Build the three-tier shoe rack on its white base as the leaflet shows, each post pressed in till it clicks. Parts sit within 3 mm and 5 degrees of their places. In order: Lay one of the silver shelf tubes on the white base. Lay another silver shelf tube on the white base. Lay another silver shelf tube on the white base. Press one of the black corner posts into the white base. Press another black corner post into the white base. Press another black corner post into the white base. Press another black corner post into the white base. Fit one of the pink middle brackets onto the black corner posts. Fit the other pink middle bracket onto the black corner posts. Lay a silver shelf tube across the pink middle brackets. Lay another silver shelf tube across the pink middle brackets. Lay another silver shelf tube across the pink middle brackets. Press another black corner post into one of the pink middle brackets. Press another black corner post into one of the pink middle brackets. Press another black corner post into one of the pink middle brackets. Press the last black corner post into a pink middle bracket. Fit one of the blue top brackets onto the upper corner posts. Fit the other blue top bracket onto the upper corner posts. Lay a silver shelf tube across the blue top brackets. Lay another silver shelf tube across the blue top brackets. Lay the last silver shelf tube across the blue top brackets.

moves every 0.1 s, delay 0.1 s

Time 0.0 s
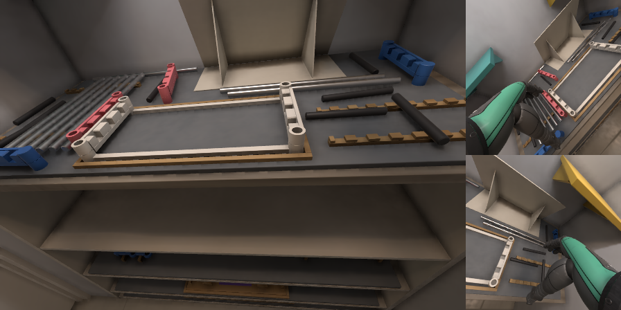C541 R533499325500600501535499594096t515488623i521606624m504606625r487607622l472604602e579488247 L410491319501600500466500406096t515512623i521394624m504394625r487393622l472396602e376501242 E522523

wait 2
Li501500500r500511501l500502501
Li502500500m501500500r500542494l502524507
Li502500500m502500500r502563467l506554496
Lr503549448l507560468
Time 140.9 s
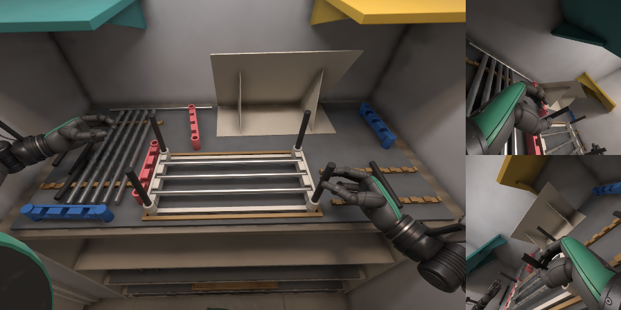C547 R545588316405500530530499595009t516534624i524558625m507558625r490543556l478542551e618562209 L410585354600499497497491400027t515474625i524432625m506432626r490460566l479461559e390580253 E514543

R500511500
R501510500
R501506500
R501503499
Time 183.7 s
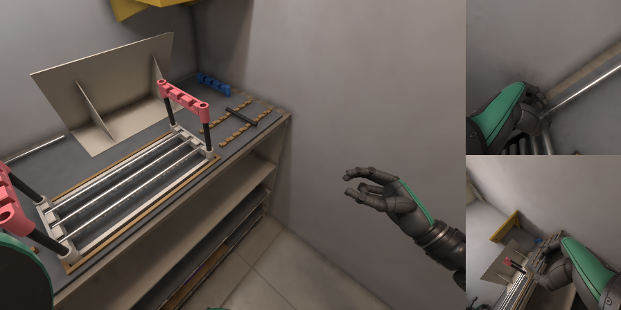C547 R555586313405500530530500595028t515526624i524568626m506568626r490540566l479540559e622551206 L311614345500600500575500434023t515471623i524433625m506433624r490460566l479461559e381562263 E514543

hold
hold
hold
Lt500494500i500507500m500506500
hold
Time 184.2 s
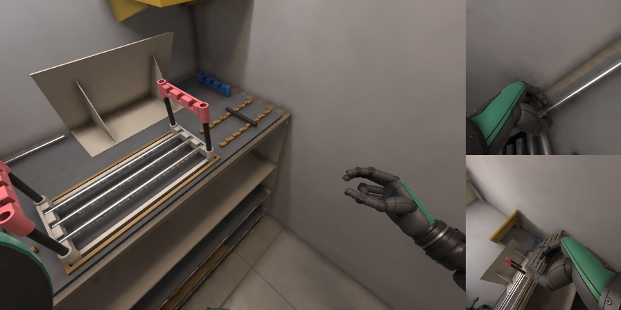C547 R555586313405500530530500595028t515526624i524568626m506568626r490540566l479540559e622551206 L311616345500600500575500434027t515474625i524432626m506432626r490460566l479461559e381562263 E514543

Lt500494500i500507500m500506500
Lt500495500i500507500m500506500
Lt500495500m500506500
Lt500498499i500504499m500501499
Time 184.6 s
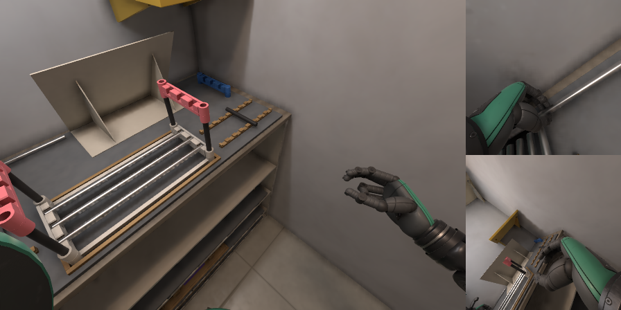C547 R555586313405500530530500595028t515526624i524568626m506568626r490540566l479540559e622551206 L311616345500600500575500434014t515468625i524440626m506439626r490460566l479461559e381562263 E514543

Lt500492497i499505498m500502498r500500499
Lt501486495i498507497m500504497r500500497l500499498
Lt501483495i498508497m500506498l501500497
Li498509497m500506498r500500497l501499497
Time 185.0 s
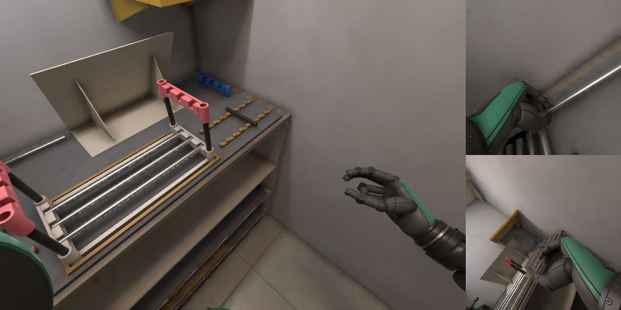C547 R555586313405500530530500595028t515526624i524568626m506568626r490540566l479540559e622551206 L311616345500600500575500434012t515467624i524441626m506441625r490460565l479461559e381562263 E514543

Lt502485495r500500497l501499497
Lm499507497r500500497
Lr500500497l500500498
hold
Lr500500497l500500498
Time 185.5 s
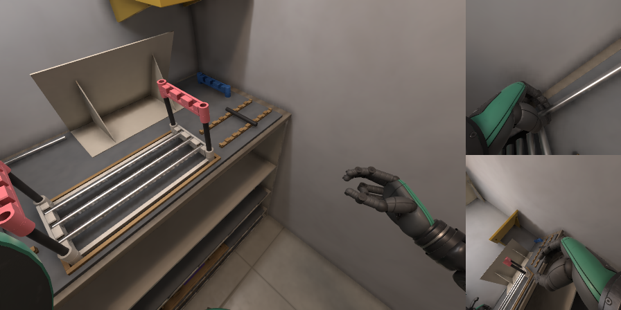C547 R555586313405500530530500595028t515526624i524568626m506568626r490540566l479540559e622551206 L311616345500600500575500434011t515467624i524441626m506441625r491460560l479460554e381562263 E514543

L500498500
L500491500
L500484500r499499499l500499499e495493495
L500481500
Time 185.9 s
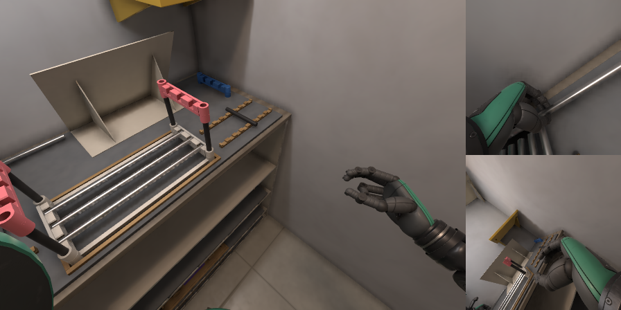C547 R555586313405500530530500595028t515526624i524568626m506568626r490540566l479540559e622551206 L311614345500600500575500434011t515467624i524441626m506441625r491460558l479460552e381562263 E514543

L503482499500501500500
L518481496501503501500m500506497r500499499l500499499
L534481491501504503500
L545483487501503504500
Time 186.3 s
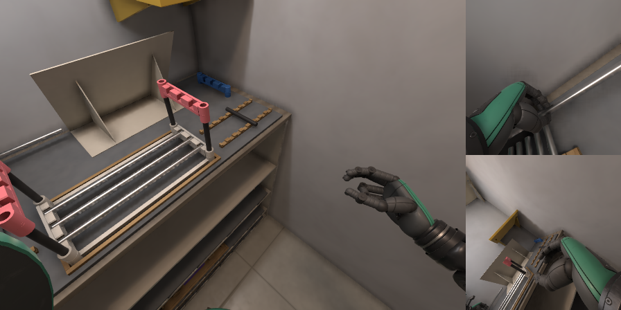C547 R555586313405500530530500595028t515526624i524568626m506568626r490540566l479540559e622551206 L315607345499600501573502432011t515467624i524441626m506441625r490459557l478458551e379561258 E514543

L548483487502502503500r500498499
L549483488502501503500
L550482489502501503500
L551480489501501503500
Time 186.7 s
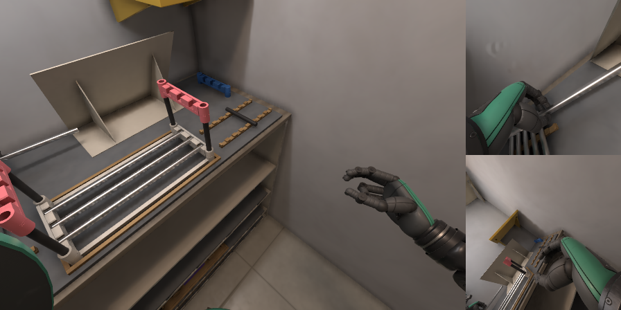C547 R555586313405500530530500595028t515526624i524568626m506568626r490540566l479540559e622551206 L334600340493600504571508430011t515467624i524441626m506441625r490457556l478458551e382570244 E514543

L551478490500501503500
L551476492499501503500
L550473494498502503500e498497498
L548470496497502503500e494491505
